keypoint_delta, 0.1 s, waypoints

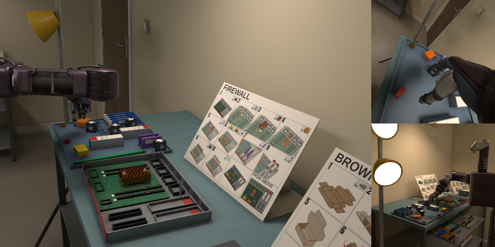R -382 467 1272, 0 100 0, 4 0 100, 68, tips 13 -1 105, 20 80 106, 6 80 105, -8 33 55, -18 32 50. Base. Camera 554, 1 34 94, 100 -4 0

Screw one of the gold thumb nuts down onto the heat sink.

R462501546494499496507499504t500500500m500500500l500500500 B500500500
